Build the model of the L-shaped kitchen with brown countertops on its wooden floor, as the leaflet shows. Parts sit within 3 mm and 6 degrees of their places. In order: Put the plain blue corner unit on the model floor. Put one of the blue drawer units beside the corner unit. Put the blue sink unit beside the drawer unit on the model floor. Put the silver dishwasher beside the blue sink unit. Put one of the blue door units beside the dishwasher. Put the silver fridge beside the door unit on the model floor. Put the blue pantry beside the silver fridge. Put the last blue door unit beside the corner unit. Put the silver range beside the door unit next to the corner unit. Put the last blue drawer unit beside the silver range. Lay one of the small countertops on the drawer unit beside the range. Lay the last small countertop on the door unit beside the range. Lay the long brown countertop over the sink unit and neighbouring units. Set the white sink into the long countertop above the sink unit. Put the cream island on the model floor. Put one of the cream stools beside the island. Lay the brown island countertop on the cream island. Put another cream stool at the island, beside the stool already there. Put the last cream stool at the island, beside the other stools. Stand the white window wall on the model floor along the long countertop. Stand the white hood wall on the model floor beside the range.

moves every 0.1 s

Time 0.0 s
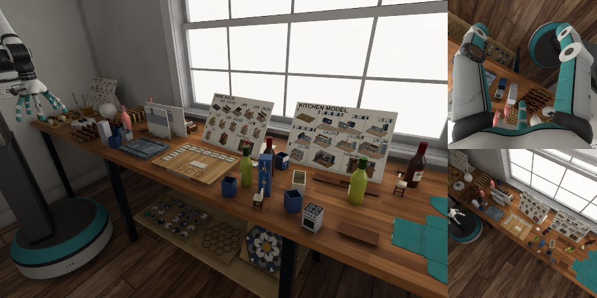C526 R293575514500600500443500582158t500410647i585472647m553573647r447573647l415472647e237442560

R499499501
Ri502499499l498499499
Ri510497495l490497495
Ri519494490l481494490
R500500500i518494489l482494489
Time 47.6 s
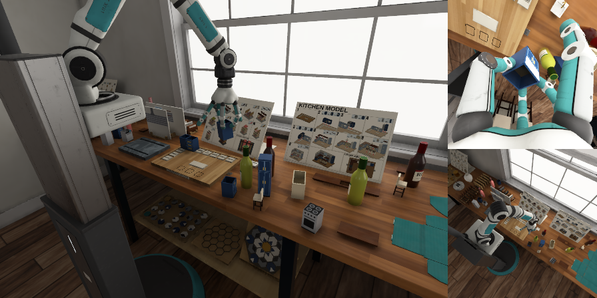C526 R495589482494600495550499414048t500467646i590471645m518526646r482526646l400467640e442448462

R442513485498467502500
R450525488498471503500
R462539491499476503500
R479551494500486502500
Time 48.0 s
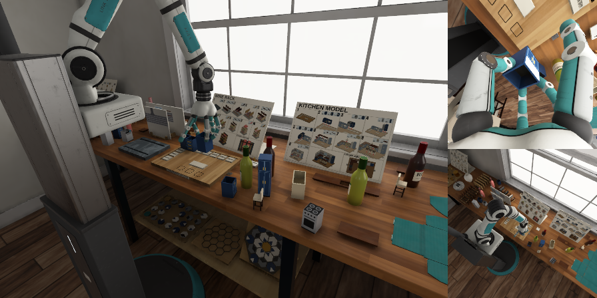C526 R476602478494599490580500440048t500467646i590471645m519526646r482526646l400467640e439447464

R492556497500495501500
R499553499
R500545499t500515494m504489497r496489497
R499535499
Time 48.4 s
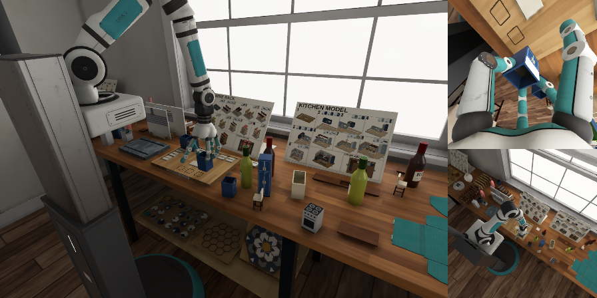C526 R475624478493599490581500442048t500467647i590471645m519525646r482525646l400467640e455462472

R499526499
R499514500
R499505499
hold
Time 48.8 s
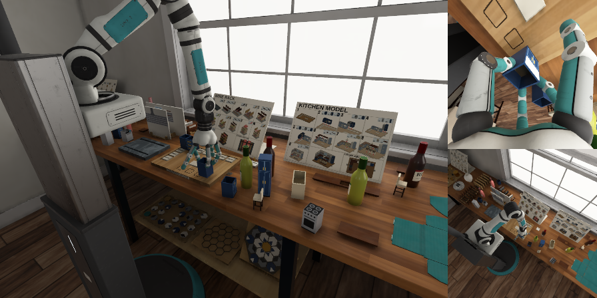C526 R475630477493599490581500442048t500467647i590471645m519525646r481525646l400467640e459468474

hold
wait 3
R500500499
R501500499
hold
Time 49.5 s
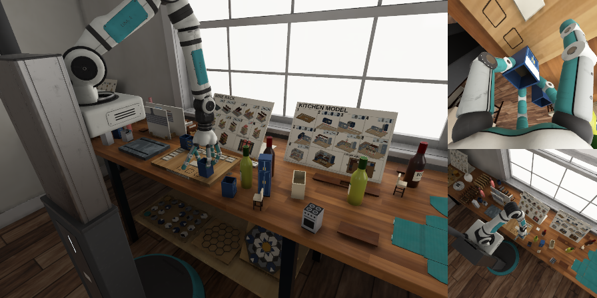C526 R476630477493599490581500442048t500467647i590471645m519525646r481525646l400467640e460468474

hold
hold
R499501500
R499503500
R499504499500500501500
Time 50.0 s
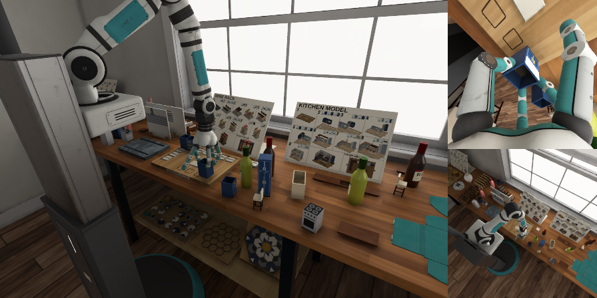C526 R475631478493599490581500442048t500467647i590471645m519525646r481525646l400467640e460469474

R500505499
R500505499500500501500
R499505499
R499505499
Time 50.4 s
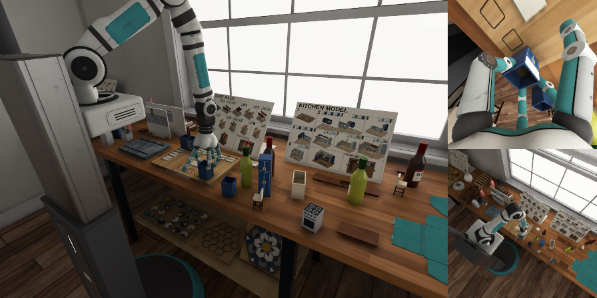C526 R475634477491599490581501442048t500467647i590471645m519525646r481525646l400467640e462471475

R500505499500501500500
hold
R499499499500500500500
hold
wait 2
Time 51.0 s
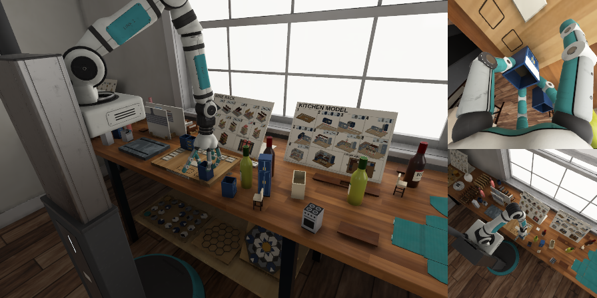C526 R475634477491599490581501441048t500467647i590471645m519525645r481525646l400467640e462472475

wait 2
R500500500t500515494m499493498r500493498
Rt500507498m501496499r499496499
Rt500499500m501500500r500499500
Rm501500500r499500500
Rt500499500m501500500r499500500
Rm501500500r499501500
Rt500499500m502501500r498501500
Rt500496500m503503500r497503500
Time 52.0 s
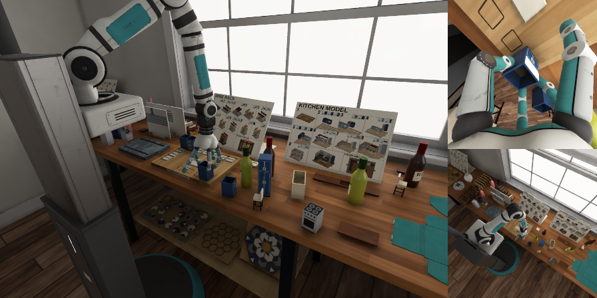C526 R476634478491599490581501441053t500464647i590471645m520527646r480527646l400467640e462473475

Rm503503500
Ri507498497l496499497
Rt500500499i514495492m500501500l493498495
R499494499t500498500i515495490m501503501r498503501l490497492
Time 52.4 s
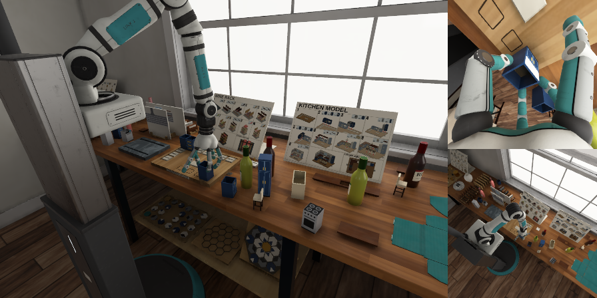C526 R476634477491599490581501441060t500461647i597469641m523530646r478530646l397467638e462473475

R499488499i512496491l493498494
R500483499i510497492l494498495
R499481499t500501500l496499496
R499480499500495500500t500498500i505499496m502503500r498503500l497499497
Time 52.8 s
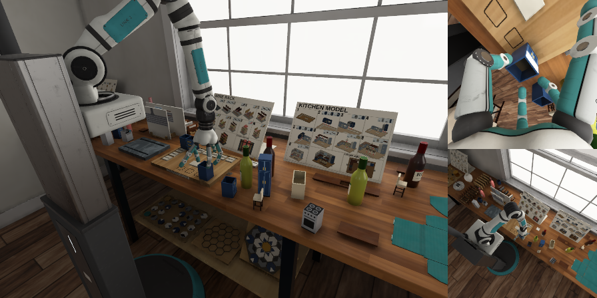C526 R475628477491599490581501441064t500459647i610464631m524532647r476532647l389464631e459467473

R499479500499487499500
R499483500498477498500
R499488500497468498500
R498492500496463498500
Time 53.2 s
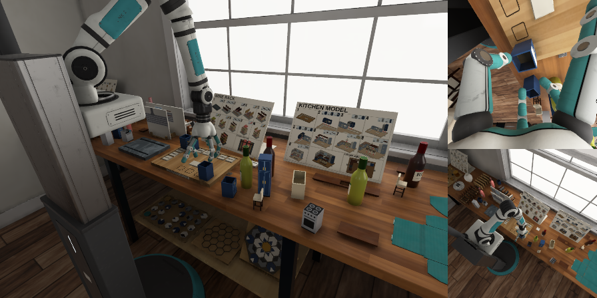C526 R475621477497599486595498470070t500457647i613464629m525535647r474535647l388464629e453461474

R499493501495461498500
R498494500494461499500
R498494500492461500500
R498495501491462500500
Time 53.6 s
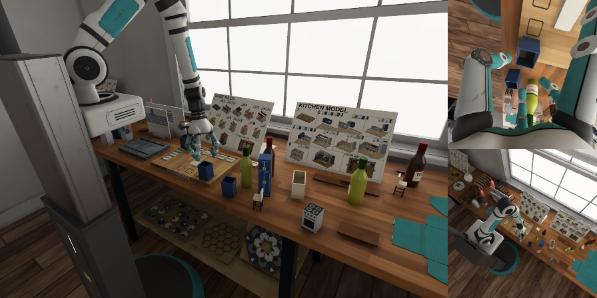C526 R475619478509597479596497528070t500457647i613464629m525535647r474535647l388464629e448459478

R499496502491462500500
R499499503489463501500
R498504503488464502500
R498505502491474502500
